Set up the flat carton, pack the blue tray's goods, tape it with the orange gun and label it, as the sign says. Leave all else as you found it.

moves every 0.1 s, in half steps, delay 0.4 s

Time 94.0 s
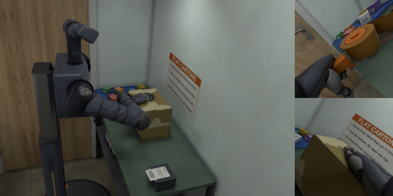C530 R510745645532590530566456560030t555604574i527643597m504653602r482645597l460623585e509703540 L428795678501597526503526403026t512506624i519466609m505462605r490463602l479461598e355723654

Ri498496504 Li500501496m500503492r501505491l504504493
Rt499500502 Li500501496m500501494r500503492l503502494
Rt500499501 Li500501496m500500495r500501494l503501495
Rm497490510 Li500501496m500499496r500500495l503500496
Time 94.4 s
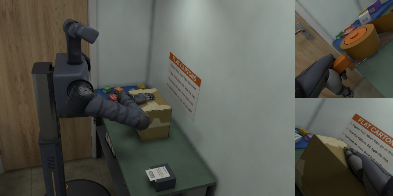C530 R510745645533590530566456560030t555604574i527643597m504653602r482645597l460623585e509703541 L428795678501597526503526403021t512506624i519468604m505470594r491472591l481469590e355723654

Rt501499501i499496504 Li500501496m500499496r500500496l503500495
Rr500496504 Li500501496m500499496r499499496l503500495
Rt500499502 Li500500496m500499496r499499496l504501495
Rt500499502i499496505 Li500500496m500498496r499499497l504501494
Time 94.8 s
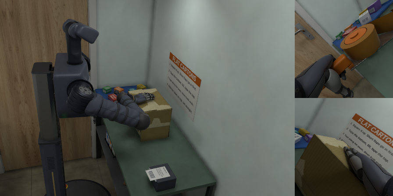C530 R510745645532590530566456560029t555604574i526643597m504654602r482645597l460623585e509703541 L428795678501597526503525403019t512505624i519470599m505473585r492476582l482473582e355723654

Ri499495505 Lt502490500r499499496l503499497
Ri499496505 Lt503481501i500500496m500498497l503500496
Rt501499501r500496505 Lt503474503i500500496m501498497r499499497
Rt502499501 Lt502475501i500500496r498499496l503500497
Lt503472498i500500496
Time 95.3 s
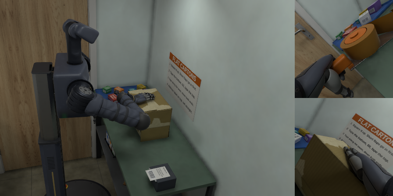C530 R510745645532590530566456560030t556604575i527643597m504654602r482645597l460623585e509703540 L428795678501597526503526403019t512505624i519471591m505471578r492475576l482474577e355723654

Ri499496504 Lt505469492i500500496
Rt502498501 Lt505469491i500500496m500500497l503500497
Rt501499501 Lt505471489i500501495
Rt501499501 Lt504472488i500502494l503499497
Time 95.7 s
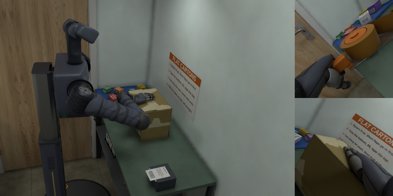C530 R510745645532590530566456560030t556604574i527644597m504654602r482645597l460623585e509703540 L428795678502597526503526403000t515479627i519470587m506469578r492475575l482473576e355723654

Lt504473487i500503493
Rm497489510 Lt504474486i500503492
hold
hold
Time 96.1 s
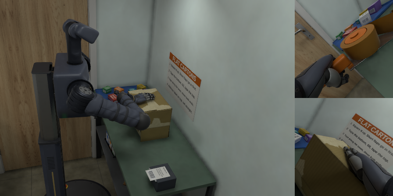C530 R510745645533590530566456560030t556604574i527643597m504654602r482645597l460623585e509703540 L428795678502597526504526403000t519460622i520465585m506468578r491474575l481473575e355723654

Rr501496504 Lt495483493i499503492m500500494r501499496l503499497
Lt498477485m500501493l503500495
Lt499477483i500503492
Rt500499501m497489511r500496504 Lt499477482i500503492
Lt500478483i500502492l503500497
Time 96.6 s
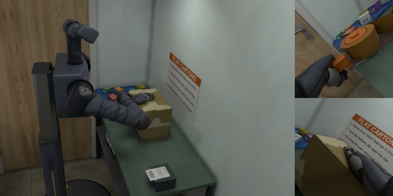C530 R510745645533590530566456560029t556604574i527643597m504653602r482645597l460623585e509703540 L428795678502597526504526403000t521450616i520462582m505467578r491474575l481473575e355723654

hold
Rt500499502 Lr500499496
Rt502499501 Lt500481486
hold
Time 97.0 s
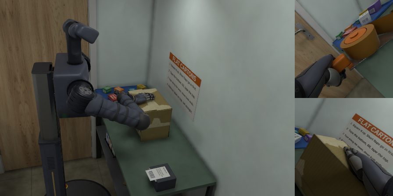C530 R510745645533590530566456560029t555604574i527643597m504653602r483645597l460623585e509703540 L428795678502597526503526403000t518443610i520461579m505466577r492473574l481472574e355723654

Rt500499501r500496505
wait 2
Rt501499501 L502474500
Rt502498501r500496504 L504446501
Rt503498501 L518434507
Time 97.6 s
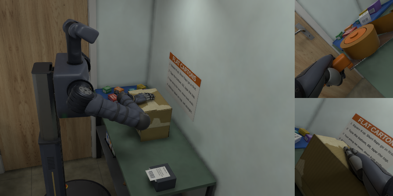C530 R510745645532590530566456560029t555604574i527643597m504653602r482645597l460623585e509703540 L428795678502597526503526403000t516442608i520461579m505466577r492473574l482472574e355723654

Rm497490510 L526436507e505498515
Rt503498501 L522456506
hold
Rt501499502
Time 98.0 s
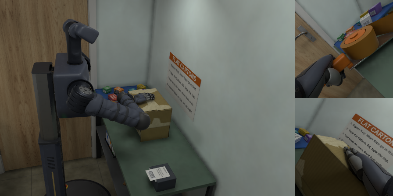C530 R510745645533590530566456560030t555604574i527643597m504653602r482645598l460623585e509703540 L428788678500597525503525403000t516442608i520461579m505466576r492473574l482472573e354721654

Ri499497504
Rt495501503 L505494505504500497500
Rt498500502 L519476535511504492500
Rt495500502i499498503 L535456564520508486500
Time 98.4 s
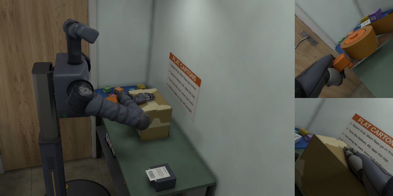C530 R510745645533590530566456560030t556603574i527643597m504653602r482645597l460623585e509703540 L431781679500597525503525403000t516442608i520461579m505467576r492473574l482472573e355721656

Rt497500502 L546446577525510483500e509486545
Ri500497503 L549442574526510485500e513488548
Rt496500502i500497503 L550438570526512487500e517488546
Rt497499501i500496504 L555436565526512487500e519490543
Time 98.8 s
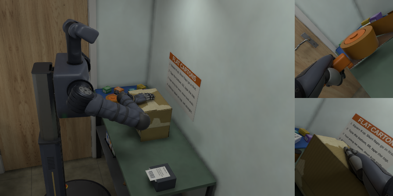C530 R510745645532590530566456560030t555604575i527644597m504653602r482645597l460623585e509704541 L434778684503595530502530405000t516442608i520461579m505467576r492473574l482472573e355721658

L558434558526514489500e525492542
Rt497500501i500498502m498490510r501496504 L561432551529514490500e526494542
Rt499500501 L565428542527516491500e530496541
Ri500498501 L568426534527516493500e535496542
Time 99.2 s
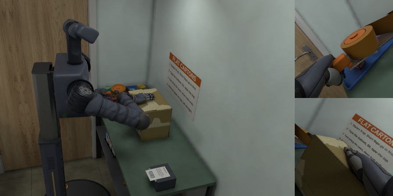C530 R510745645533590530566456560029t554604575i526643598m504653602r482645597l460623585e509704541 L444765701515587546497547412000t516442608i520461579m505467576r492473574l482472573e358719668

Ri500498501 L570424525527516495500e539496541
Rt498501500i501499500r501496504 L573424518528518497500e541494541
Ri501500499 L573424508526520497500e542494539
Rt497501500i501500497 L573424500526520499500e544494536
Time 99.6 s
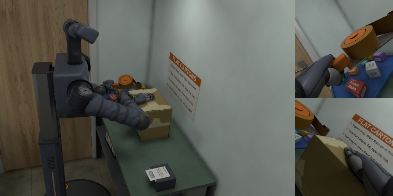C530 R510745645533590530566456560029t552604575i526643598m504653602r482644598l460623585e509704540 L458750712525576560491564423000t516442608i520461579m505467576r492473574l482472573e364717677

Ri501501497m498490510r501496505 L575426489527520501500e547496534
Ri501501496m498490510 L576426483527522501500e549494533
Ri500502496 L575428475525522501500e549494531
Rt497500501i499500501 L573430469525522503500
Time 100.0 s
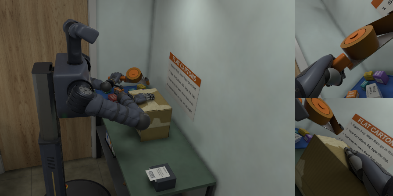C530 R510745645533590530566456560029t552605575i527644597m504653602r482645597l460623585e509704540 L473733716534562570482578440000t516442608i520461579m505467576r492473574l482472573e373716686

Ri499500501 L574432463525522503500
Ri500500502m498489511 L573434457525524503500
Ri500498503 L570438450525524505500
L569442444525524505500e553500512
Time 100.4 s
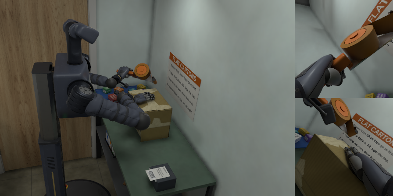C530 R510745645533590530567456560029t552605574i528645593m504654601r482645597l460623585e509704541 L490717712544548576472588461000t516442608i520461579m505467576r492473574l482472573e384715694

Rt498500502 L568444440525524505500e557500509
Rm498488511r501494506 L567446438525524505500e556502507
Ri500499502 L566450432525524505500e558504503
L564452429526524507500
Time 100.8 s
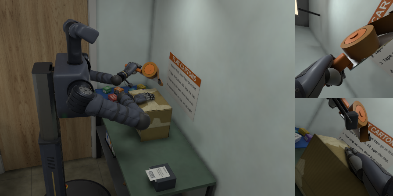C530 R510745645533590529567456560029t551605574i527645595m504654601r482645597l460623585e509704541 L505703702554535576463592485000t516442608i520461579m505467576r492473574l482472573e395716697

Rt499499501i500498502 L561456427526524507500
Ri500499501 L558460423526524507500
Rt498500501m498488512 L556464422526524507500
Rt497500502i499498502 L554466422526524509500e561490498
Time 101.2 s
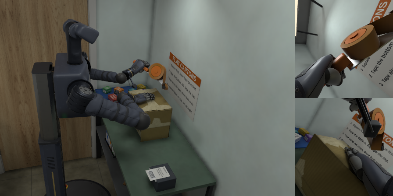C530 R510745645533590529567456560029t551605574i527644596m504654601r482645597l460623585e509704541 L519691689565522573457590511000t516442608i520461579m505467576r492473574l482472573e408716699

Rt498500502 L552470421526522509500e563486498
L549472419526522509500e562486496
L547476417526522509500e562484494
Rt499500501i500498503r500495506 L545480418526522509500e560478494
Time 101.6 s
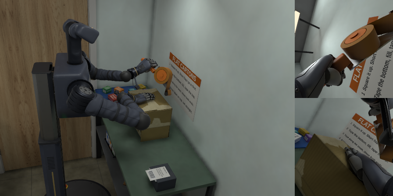C530 R510745645533590530566456560029t552605574i527644596m505654601r483645597l460623585e509703541 L532682672575511565456581537000t516442608i520461579m505467576r492473574l482472573e421717698

L541484419527522511500
Rt499499501 L539486419527520511500
Rt500499501 L535490420527520511500
Ri500498502 L533492420527520513500
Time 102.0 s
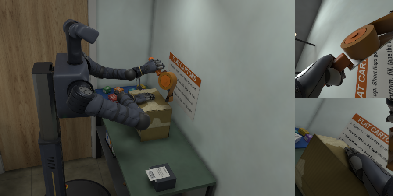C530 R510745645533590530566456560029t552605575i527644596m504654602r483645597l460623585e509704541 L542675655583503555458567561000t516442608i520461579m505467576r492473574l482472574e434713698

L531496421527518513500
Ri499498502 L529498421529518513500
Rt499500501r500495505 L527502421529518515500e557440489
Ri499497503 L524502426529516515500e557434487
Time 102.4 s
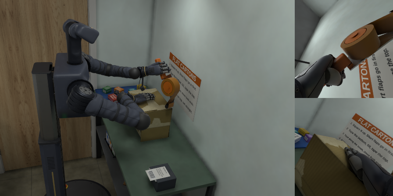C530 R510745645533590530566456560029t552605574i527644596m505654602r483645597l460623585e509703541 L550672637590498543463548580000t516442608i520461579m505467576r492473574l482472574e447707696

L522506426529516515500
Rt500499501 L521508429530514517500
Rt498500501 L517510429530514517500
L513512432530514517500
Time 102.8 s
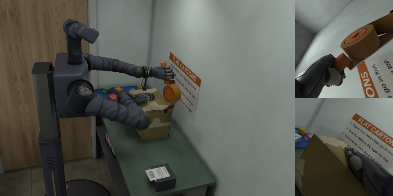C530 R510745645533590530566456560029t552605574i527644596m505653602r483645597l460623585e509703541 L556672620595498532470524592000t516442608i520461579m505467576r492473574l482472574e460696694

Rt497500501 L512514435530512517500
L510514437530512519500
Rt498500501 L508518437530510519500
Rr500495506 L509518439530510519500
